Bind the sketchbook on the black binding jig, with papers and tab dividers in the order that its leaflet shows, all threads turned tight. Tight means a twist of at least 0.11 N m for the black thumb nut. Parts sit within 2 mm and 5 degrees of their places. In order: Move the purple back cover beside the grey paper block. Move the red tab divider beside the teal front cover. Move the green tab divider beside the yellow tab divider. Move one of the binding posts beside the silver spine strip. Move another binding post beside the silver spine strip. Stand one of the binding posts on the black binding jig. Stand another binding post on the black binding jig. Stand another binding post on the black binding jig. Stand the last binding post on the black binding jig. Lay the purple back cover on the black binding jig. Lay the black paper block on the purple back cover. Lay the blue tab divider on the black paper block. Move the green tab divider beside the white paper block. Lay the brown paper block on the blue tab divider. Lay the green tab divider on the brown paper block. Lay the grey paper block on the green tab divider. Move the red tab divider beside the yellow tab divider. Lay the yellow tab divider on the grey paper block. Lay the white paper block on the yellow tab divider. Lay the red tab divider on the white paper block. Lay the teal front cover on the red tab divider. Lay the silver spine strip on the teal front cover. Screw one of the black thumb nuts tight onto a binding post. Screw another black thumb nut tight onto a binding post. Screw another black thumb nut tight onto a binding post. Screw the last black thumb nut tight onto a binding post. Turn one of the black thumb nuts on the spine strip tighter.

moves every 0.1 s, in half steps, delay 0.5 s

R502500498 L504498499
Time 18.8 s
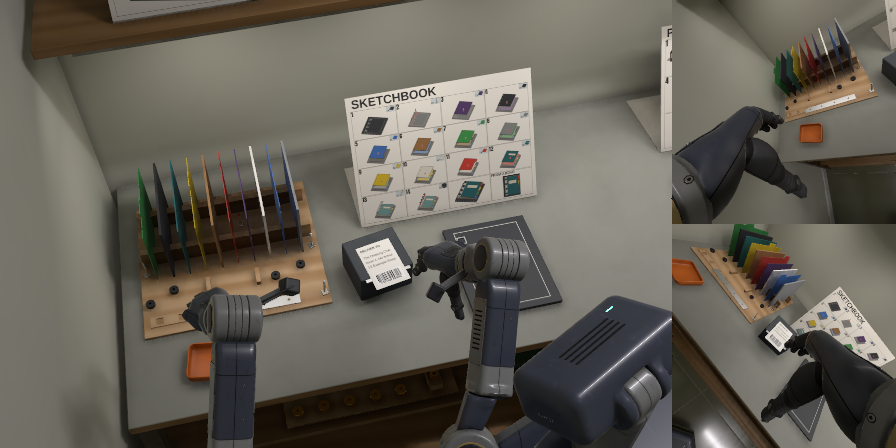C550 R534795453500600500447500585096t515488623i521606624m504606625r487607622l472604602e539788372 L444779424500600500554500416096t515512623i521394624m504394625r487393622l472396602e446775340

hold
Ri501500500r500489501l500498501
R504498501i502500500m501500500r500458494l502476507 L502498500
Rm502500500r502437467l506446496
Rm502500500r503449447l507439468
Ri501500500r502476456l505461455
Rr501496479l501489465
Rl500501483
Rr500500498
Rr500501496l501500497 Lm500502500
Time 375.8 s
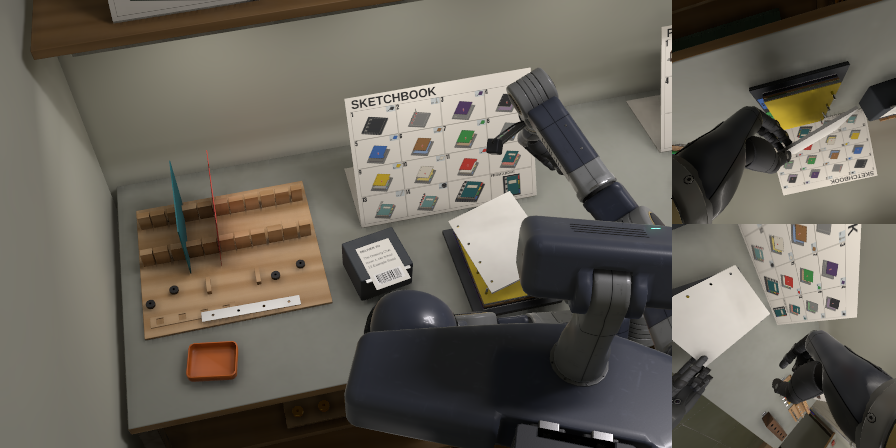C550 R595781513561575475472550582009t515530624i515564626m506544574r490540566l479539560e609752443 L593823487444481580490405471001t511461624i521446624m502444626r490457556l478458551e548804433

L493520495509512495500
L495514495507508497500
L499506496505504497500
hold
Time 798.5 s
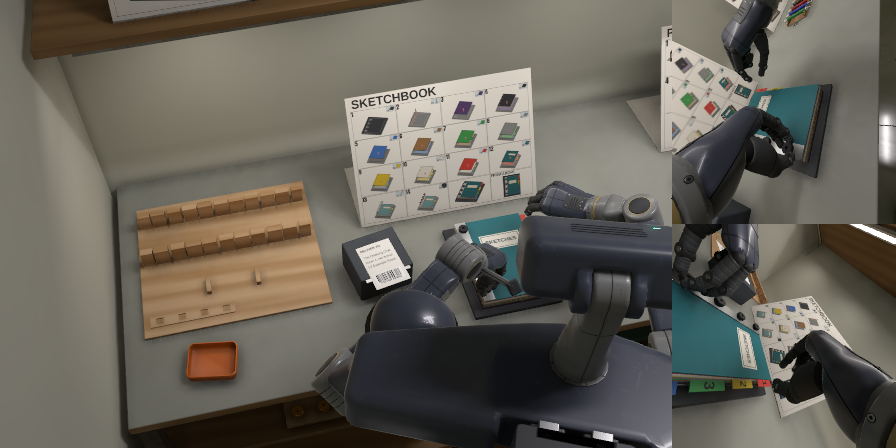C550 R595829523470583547415454525009t515530624i515564626m506544574r490540566l479539560e634801419 L564838484500600500433500426012t516466624i524439626m506439625r490457556l478458551e489813419

Lt500491497i498508497m500503498
Lt500493498i499506498m500502499
L500498498500494500500t500497499i500502499m500501499
L500498498500482500500t500501500i500499500m500499500e505504497
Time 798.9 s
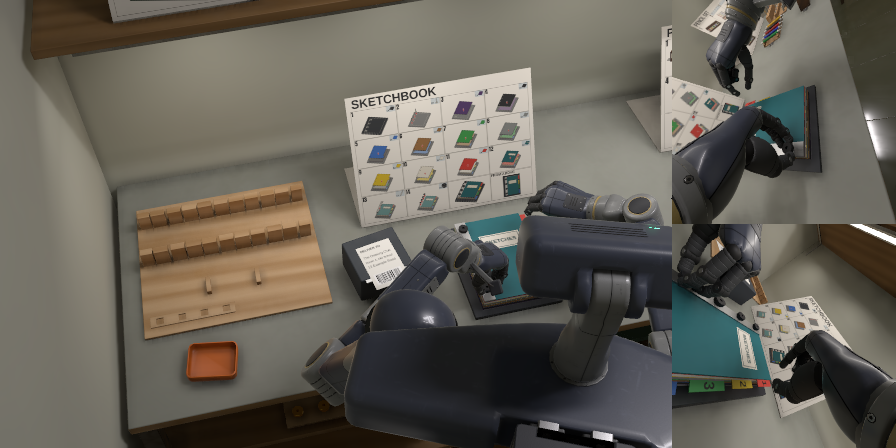C550 R595829523470583547415454525009t515530624i515564626m506544574r490540566l479539560e634801419 L564838485500600500420500439012t515466624i524440625m506440624r490457556l478458551e486811422

L501498496500450500500t500501500i500498500m500498500
L501496496500418500500t500503500i500497500m500497500
L503496496500402500500t500502500
L502498498500398502500m500499500e556510517
L502502498500398502500t500501500i500498500r500501502l500501502
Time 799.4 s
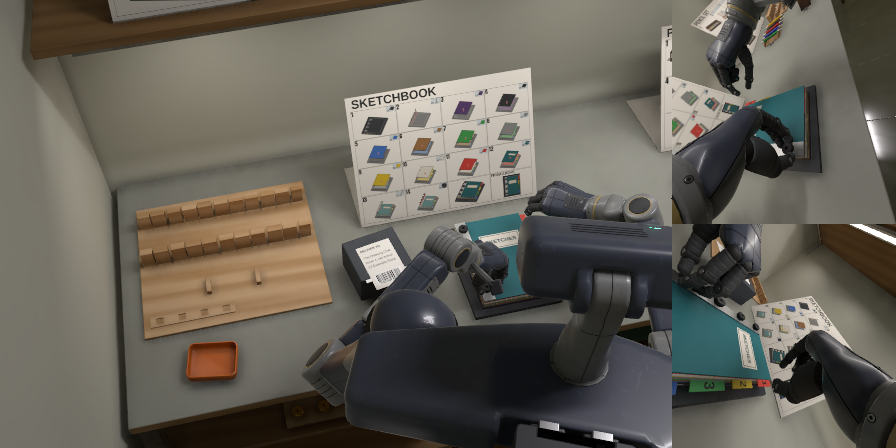C550 R595829523470583547415454525009t515530624i515564626m506544574r490540566l479539560e634801419 L564838485500600500423500436013t515467624i525439625m506439624r490457556l478458551e487811422

L502502498502406502500t500501500i499498500m500499501r500503504l500501503
L503500496502442502500i499499500r500502506l501502506
L500498498502480502500t500501500r500500504
Lr500500504
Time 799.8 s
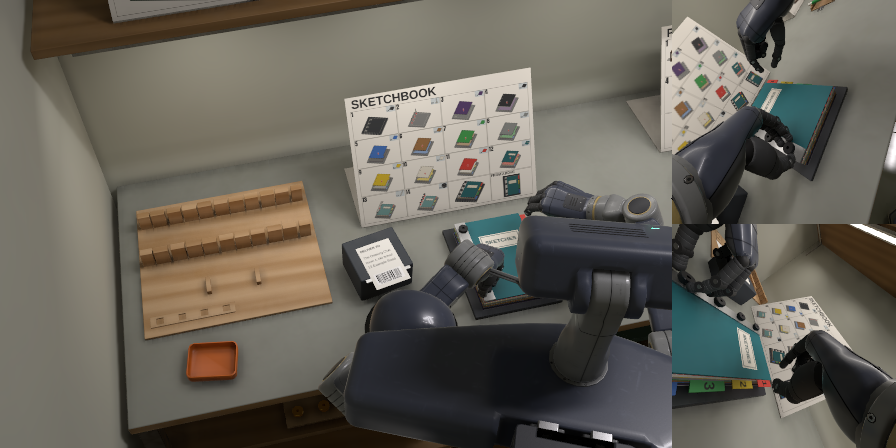C550 R595829523470583547415455525009t515530624i515564626m506544574r490540566l479539560e634801419 L564838484501600499474499403019t515470624i525436625m506436624r490457556l478458551e499816419

L498500498500500500500l500500502
Lt500497501i500504500m500504500r500501503l500501503
L500500498500502500500i500505500m500505500
L500500498500504500500t500496500i500505500m500505500r500500502
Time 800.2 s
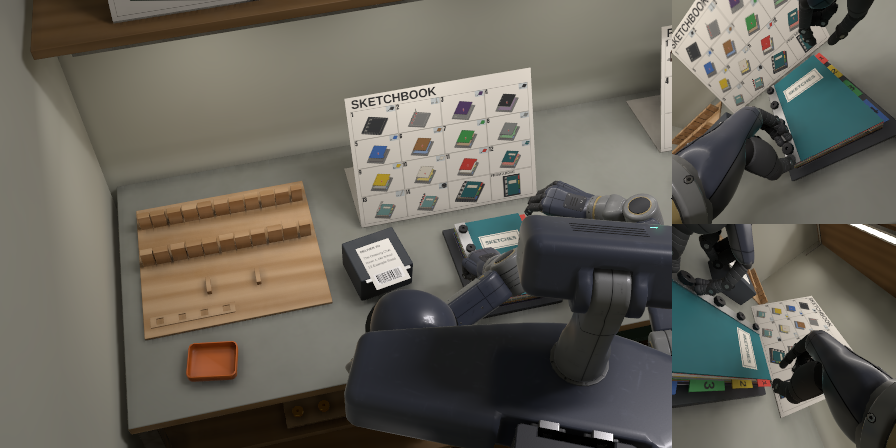C550 R595829523470583547415454525009t515530624i515564626m506544574r490540566l479539560e634801419 L565838485500600500528500404021t515471624i524434625m506435625r490460561l479460555e506815425

L500500498500508500500t500498499i500501499m500500499
L498500498500510500500t501493498i499502499m500501499r500499499l500499498
L498500498500516500500t501489496i499504498m500503498r500500497l501500497e486500498
L500498498500526500500t501488496m500504498l501500497
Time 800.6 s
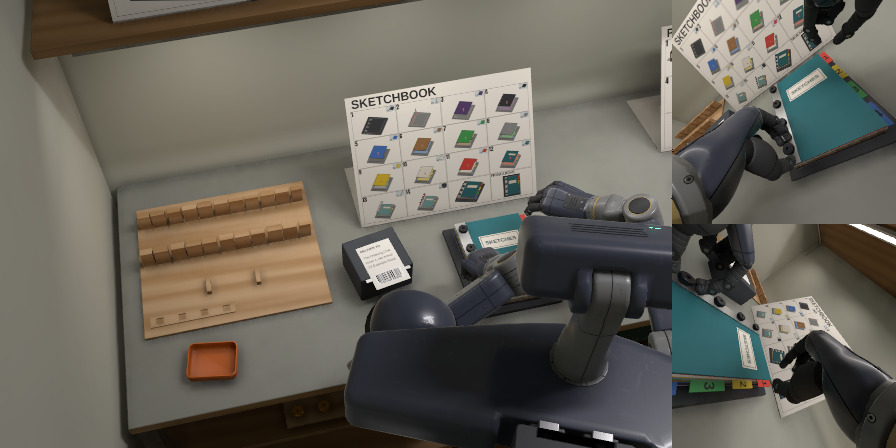C550 R595829523470583547415454525009t515530624i515564626m506544574r490540566l479539560e634801419 L565838485500600500528500404019t515470624i524436625m506437625r490460565l479461559e506815425

L498498500500540500500t501489497i499506498m500505498r500500497l501499497
L498498498500550500500r500500497l501500497
L498498498500554500500t500490497r500500497l500500498
L500498498500556498500r500500497l500500498e468496483
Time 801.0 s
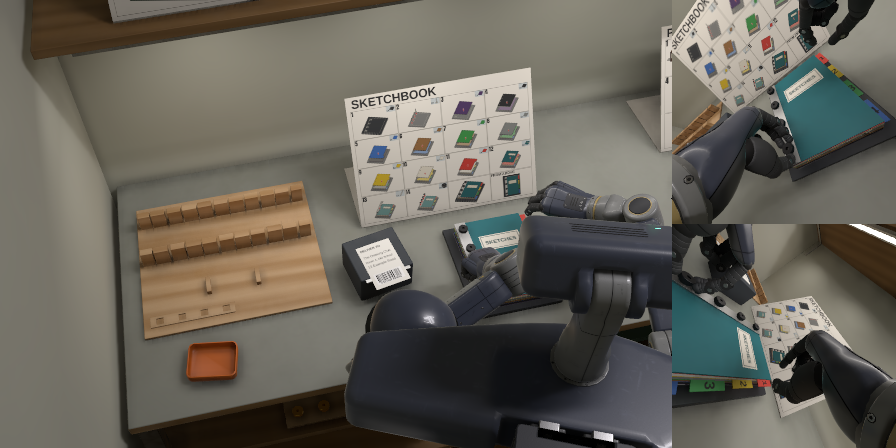C550 R595829523470583547415454525009t515530624i515564626m506544574r490540566l479539560e634801419 L565838484500600500522500402014t515468624i524438625m506439625r490460565l479461559e505815424

L500498498500556498500r500500497l500500498
L498498498500556500500
L498498498500556500500r500499498l500499498
L498498498500556500500
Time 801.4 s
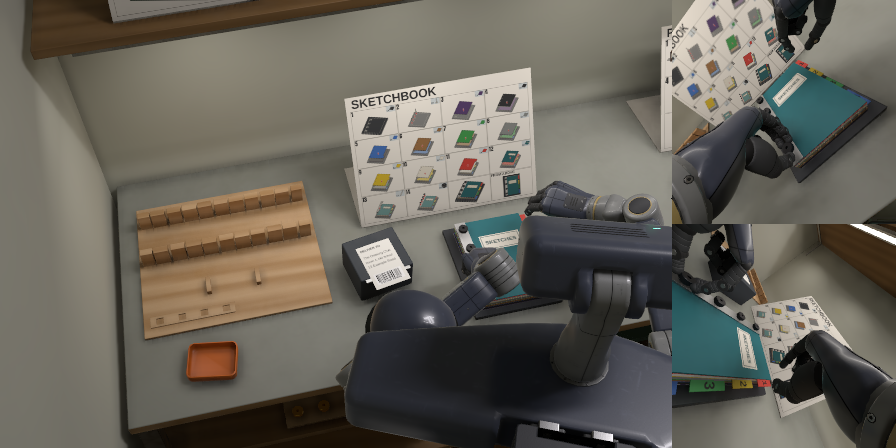C550 R595829523470583547415454525009t515530624i515564626m506544574r490540566l479539560e634801419 L564838484500600500490499400013t516467624i523438625m506440624r490460561l479461555e499817418

L498498498500556500500e461474528
L500498500500552498500t499490497r499499499l500499499
L500498500500532498500
hold
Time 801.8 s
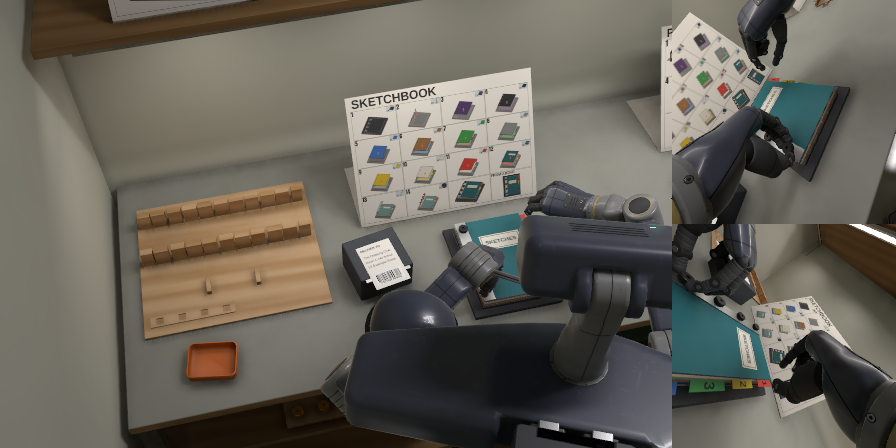C550 R595829523470583547415454525009t515530624i515564626m506544574r490540566l479539560e634801419 L564838484500600499450499414013t515467624i523438625m506440624r491460558l479461553e492815418

Lr500499499l500499500
hold
hold
hold
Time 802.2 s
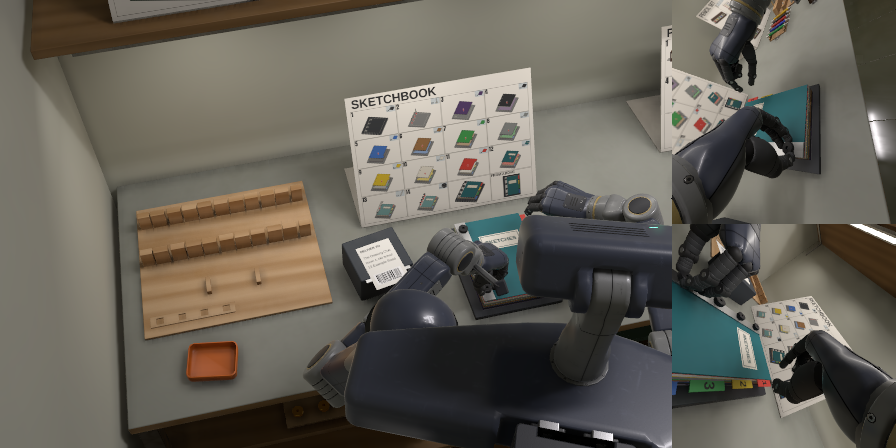C550 R595829523470583547415454525009t515530624i515564626m506544574r490540566l479539560e634801419 L564838485500600500420500439013t515467624i523438625m506440624r490459557l478459551e486810423

L501498496
hold
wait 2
L501498496500494500500t500495499i500503499m500502499
L501498496500482500500t501500500i500501500m500501500
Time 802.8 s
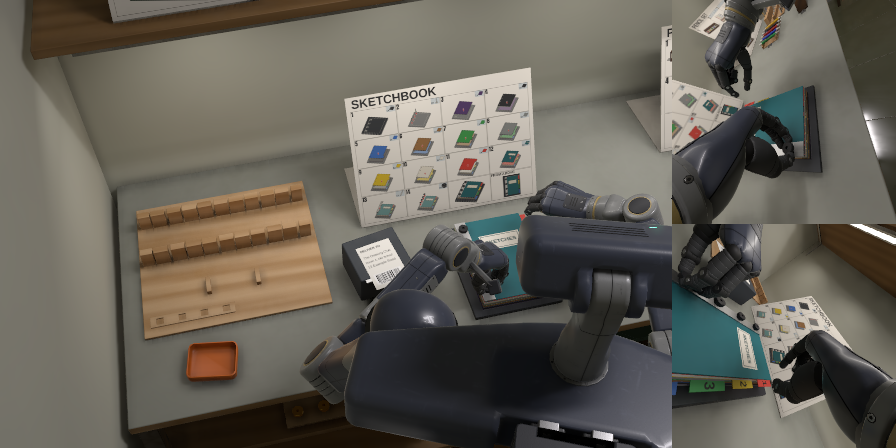C550 R595829523470583547415454525009t515530624i515564626m506544574r490540566l479539560e634801419 L564838485500600500420500441013t515467624i523438625m506440624r490458556l478458551e486810423

L501498496500450502500t500501500i500498500m500499500
L501496496500416502500t500502500i500497500m500497500
L502496498500400500500e556524489
L502498498502398500500
L500500498502396502500i500501500
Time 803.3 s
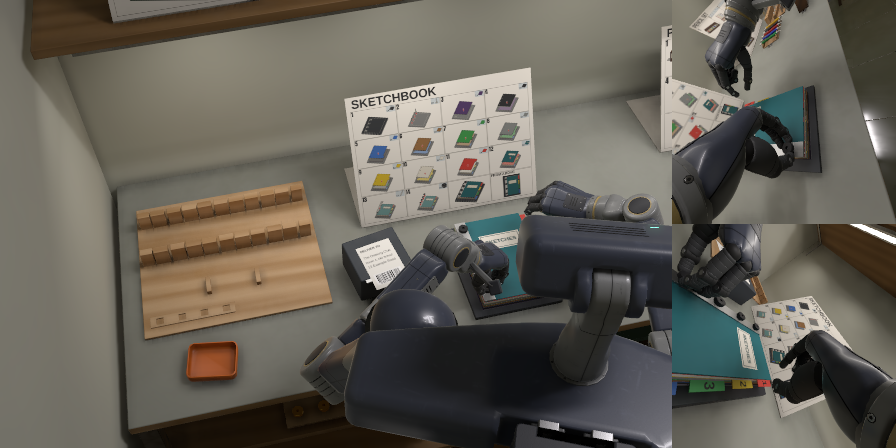C550 R595829523470583547415455525009t515530624i515564626m506544574r490540566l479539560e634801419 L564838484500600500422500438013t515467624i524438625m506440624r490458556l478458551e487811421

L500502498500402502500t500502500i500500501m500499500r500500503l501502502e556490555
L502500500502440502500l501502503
L500498500502480502500i500499500r500501503l500501502
Ll500501502
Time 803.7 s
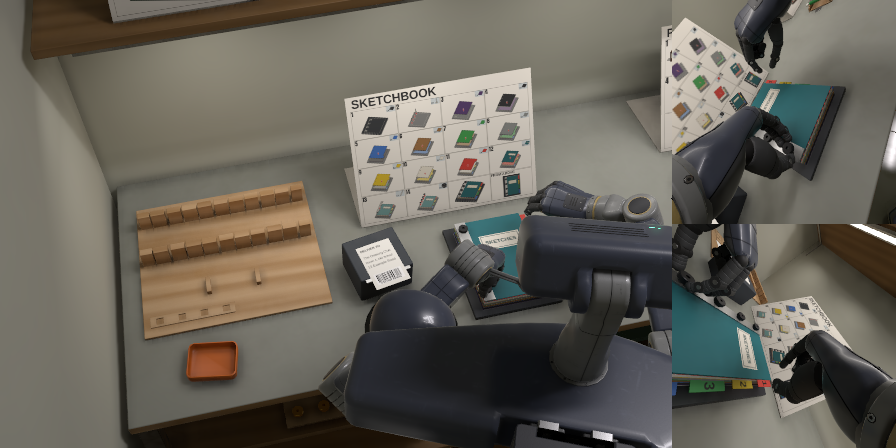C550 R595829523470583547415454525009t515530624i515564626m506544574r490540566l479539560e634801419 L565838484501600499473499404018t514469624i524436625m506437624r490458556l478458551e498816418

L498498498500500500500r500500502
Lt501496500i500504500m500503501r500501507l501501506
L500500498500502500500r500501506
L500500498500504500500t501496500i500504500m500504500
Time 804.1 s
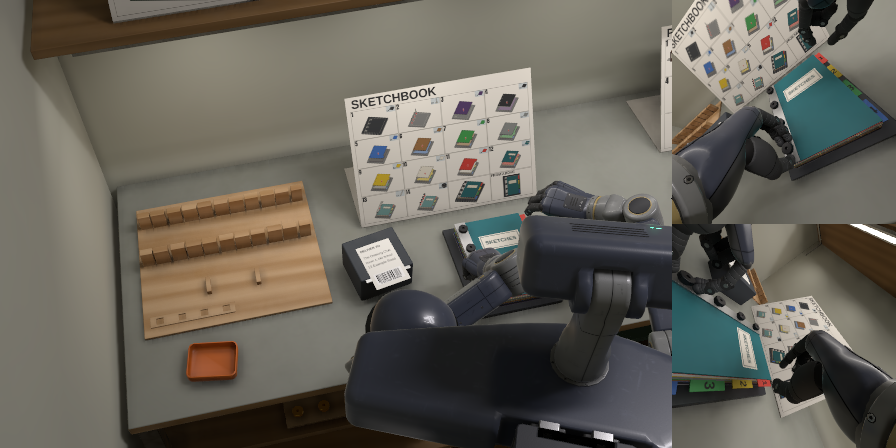C550 R595829523470583547415454525009t515530624i515564626m506544574r490540566l479539560e634801419 L565838484500600500528500404020t514471624i524436626m506436624r490458559l479460553e506815426

L500500498500506500500t500499500i500500499m500500499
L498500498500510500500t501494498i499502499m500502498r500500499l500500499
L498498498500518500500t501490497i499504499m500504499r500500497l500500497
L500498498500526500500t501489497i499505499m500505499l501500497
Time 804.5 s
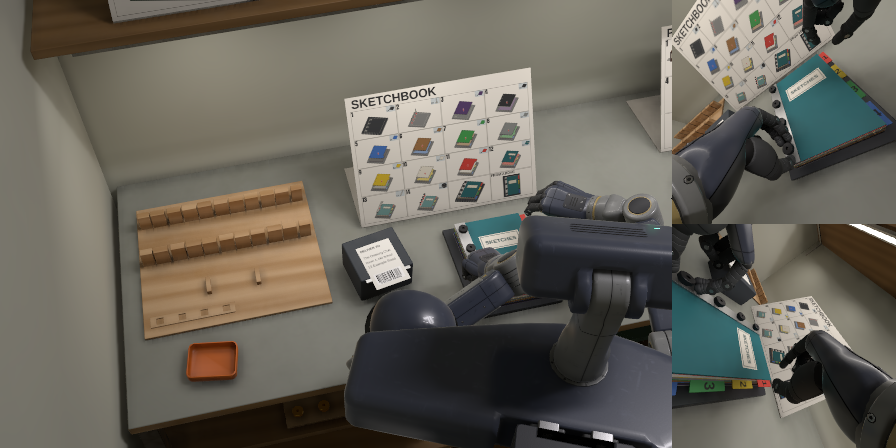C550 R595829523470583547415454525009t515530624i515564626m506544574r490540566l479539560e634801419 L565838484500600500528500404018t515469624i524437625m506437625r490459564l479461557e506815425

L500500498500538500500i499507498r500500497
L498500498500550500500t500489497m500505498r500500497l501499498e470504475
L498498498500556500500l500500498
L498498498500556498500r500500497l500500498
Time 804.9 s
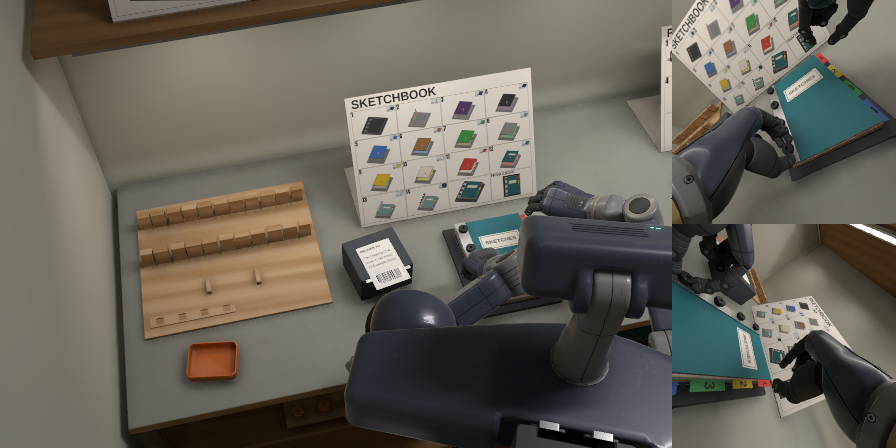C550 R595829523470583547415454525009t515530624i515564626m506544574r490540566l479539560e634801419 L565838484500600500522500402014t515467624i524438625m506438624r490460565l479461559e505815424

L498500498500556498500r500500497l500500498e469496489
L500498498500556500500
L500498498500556500500t497490497i499507498m500503499r500499497l500499498
L500498498500556500500
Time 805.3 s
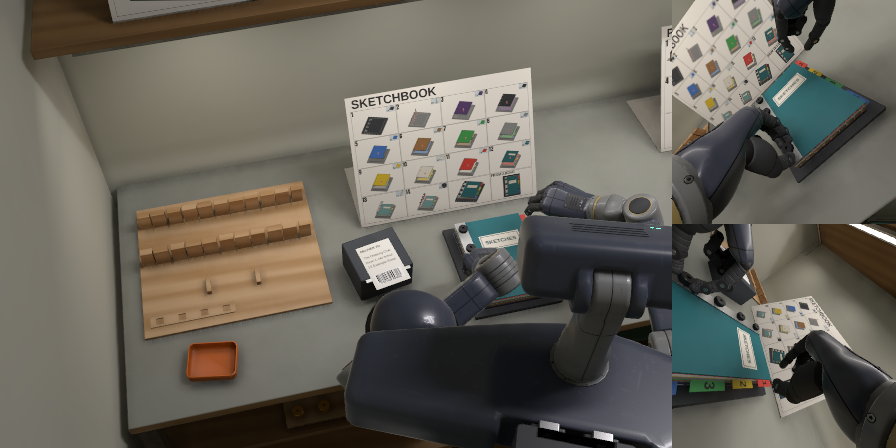C550 R595829523470583547415454525009t515530624i515564626m506544574r490540566l479539560e634801419 L565838484500600499490499401013t516467624i523439625m506439625r490460562l479460556e499816419

L500498498500556500500e464474525
L501498496500552498500i499508498m500501500r499499499l500499499
L501498496500532498500t498489497i499509498
hold
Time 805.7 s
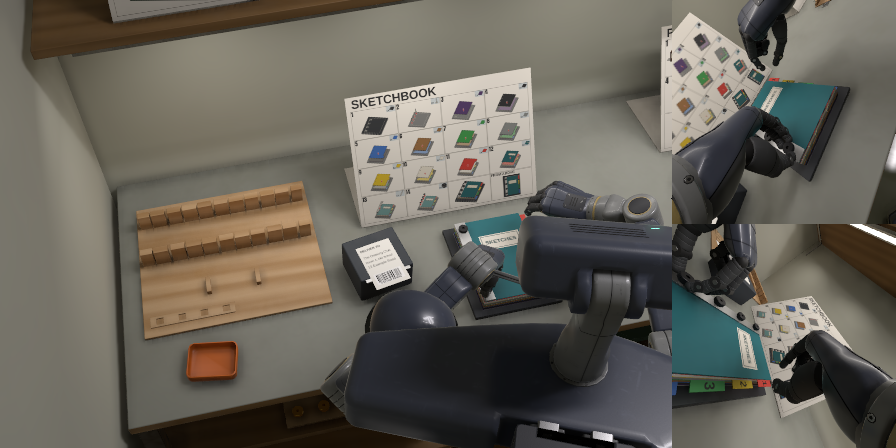C550 R595829523470583547415454525009t515530624i515564626m506544574r490540566l479539560e634801419 L564838484500600499450499414012t518467624i523438625m506441624r490460559l479460553e492815418

L503500496500502500500i499510497r500498499l500499499
hold
Lt500493498i499507498r500499500
L501500496500494500500t500497499i499502499r500501500l500501500
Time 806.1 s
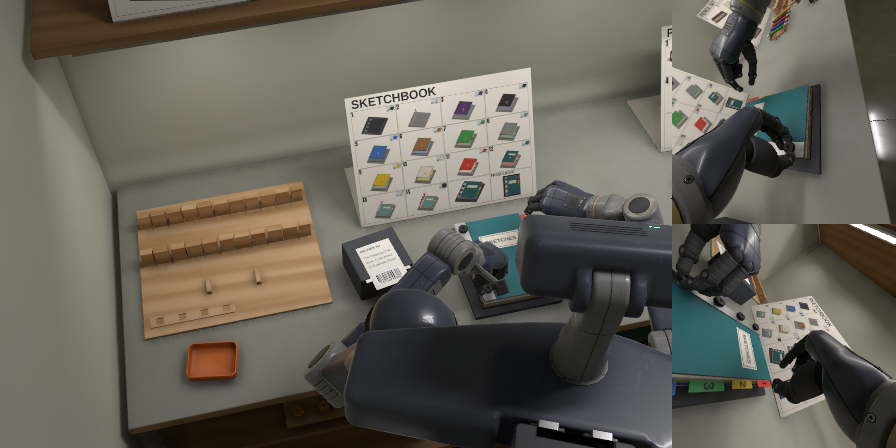C550 R595829523470583547415455525009t515530624i515564626m506544574r490540566l479539560e634801419 L564838485500600500421500439011t515466624i524437626m506442624r490459557l478459552e486810422

L501500496500484500500t500501500i500499500m500499500l500501501
L501498496500458500500t500502500i500497500m500497500r500501500
L503498496500432502500t500503500i500496500m500496500e538524480
L503498496500420502500t501503500i500496500m500496500
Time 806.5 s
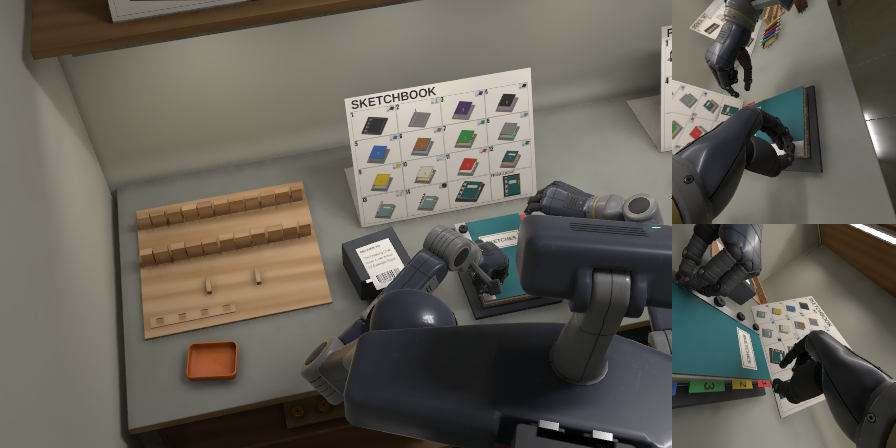C550 R595829523470583547415455525009t515530624i515564626m506544574r490540566l479539560e634801419 L564838485500600500420500441011t514466624i524438626m506442624r490457556l478458551e486810422

L500500498500422500500i500498500
L500500498502450500500t500501500
L500498500502480500500
hold
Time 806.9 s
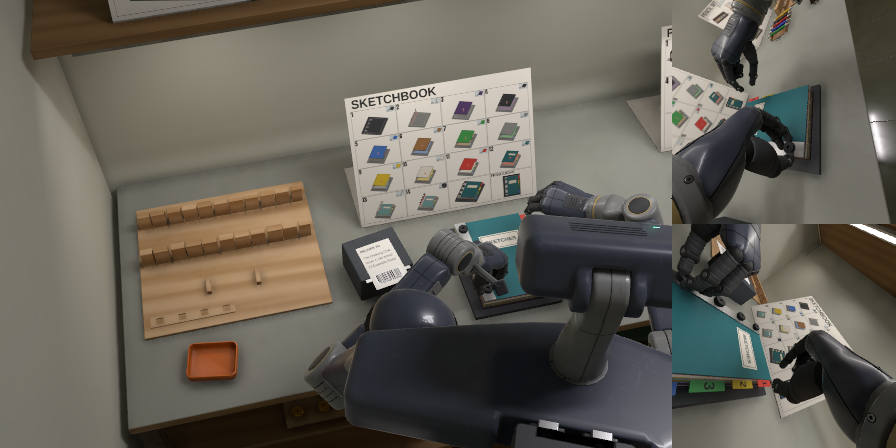C550 R595829523470583547415455525009t515530624i515564626m506544574r490540566l479539560e634801419 L564838484500600500435500424015t514468624i524435626m506440624r490458556l478459551e491814418

Lm500499500r500500501l501500501
Lt501501500i500501500r500500503
Lm500498501r500501503l501502505
Lt501496501i500507500m500503501r500502509l501502507
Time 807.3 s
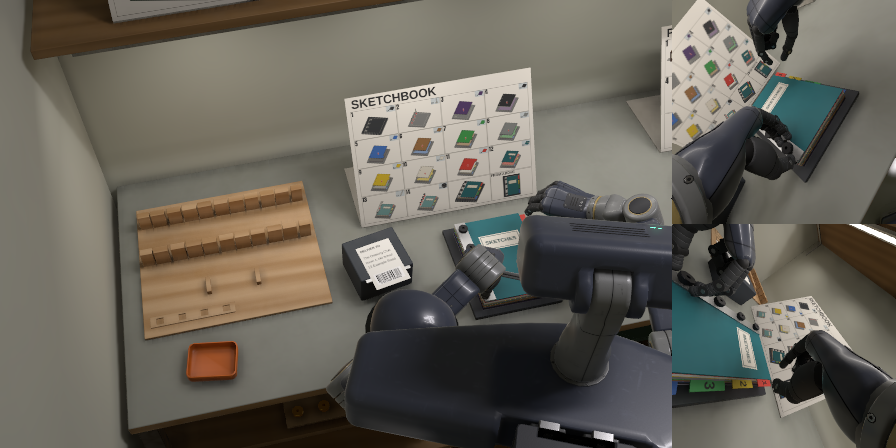C550 R595829523470583547415454525009t515530624i515564626m506544574r490540566l479539560e634801419 L565838484500600500474500403021t514470624i524432626m506437624r490458556l478459551e498816417

hold
Lt500496500i500506499m500505500
L498500498t500494498i499504499m500503499r500499501
Lt501489496i499505498m500504498r500500497l500499498
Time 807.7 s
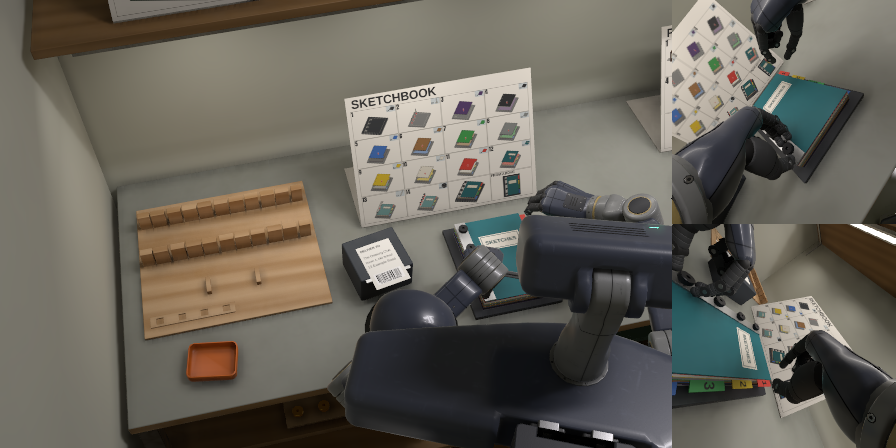C550 R595829523470583547415454525009t515530624i515564626m506544574r490540566l479539560e634801419 L565838484500600500475500403021t514471624i524433626m506436624r490458558l478459552e498816417

Lt501488496i499505498m500504498l501500497
Lt501486495i499507497m500506497r500500497
Lt502483494i498509497m500507496r500500497l501500498
Lt502482494i498510497m500508496r500500497l500500498
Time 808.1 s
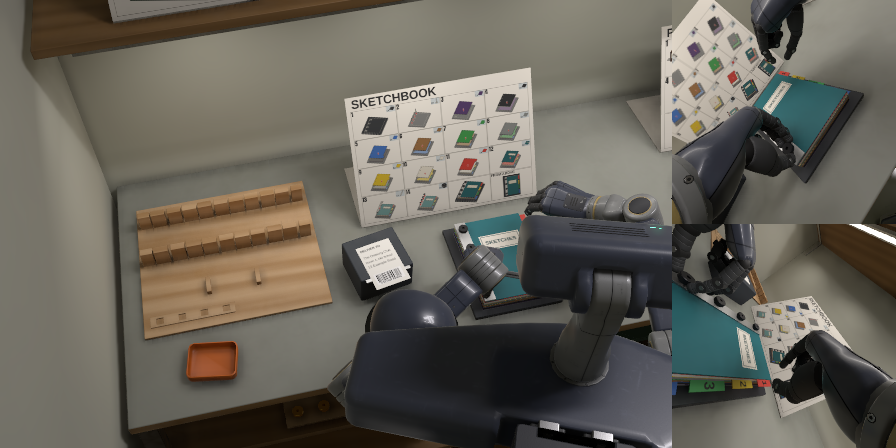C550 R595829523470583547415454525009t515530624i515564626m506544574r490540566l479539560e634801419 L565838484500600500475500403015t515469625i524439626m506439626r490460566l479461559e498816417

L500498498t502480493i498511497m499509496r500500497l500500498
Lt503479492i498511496r500500497l500500498
L500498498500514500500t503480493l500499498e489496506
L500498498500536500500t502485495i498508497m500506498r500499498l500499498
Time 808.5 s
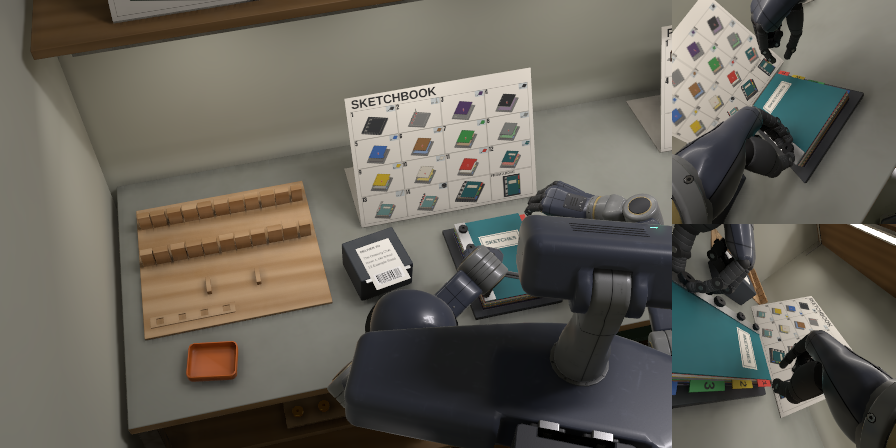C550 R595829523470583547415454525009t515530624i515564626m506544574r490540566l479539560e634801419 L565838484500600500475500403012t515466624i524439625m506440625r490460562l479461556e498817417

L498498498500550500500t502484495r500499498l500499498
L498498498500554500500i498509497
L500498498500554500500t499485495m500505498r499499499l500499499e462478520
L500498498500554498500
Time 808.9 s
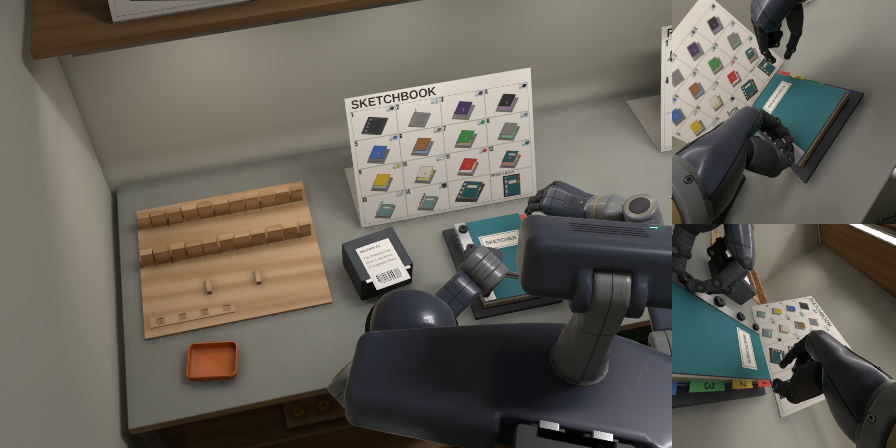C550 R595829523470583547415454525009t515530624i515564626m506544574r490540566l479539560e634801419 L565838484500600500471500404011t515466624i524439625m505440624r490460559l479460553e497816417

L500498498500542498500t496486495i499510497m501504498r499498499
L500498498500520500500t494487495m501503498
L500498498500506500500
Lm500503499r500499499
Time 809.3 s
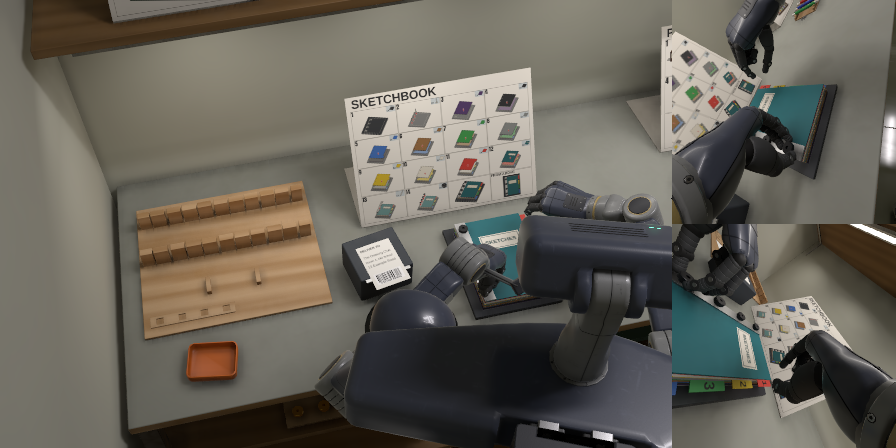C550 R595829523470583547415455525009t515530624i515564626m506544574r490540566l479539560e634801419 L564838484500600500437499423011t519466624i523438625m505441624r490459557l478459551e490813419

L501498496
Lt499493498i499505499m500501500
Lt501500500i500501500m500500499r500501500
Lt500502500i500499500m500499500
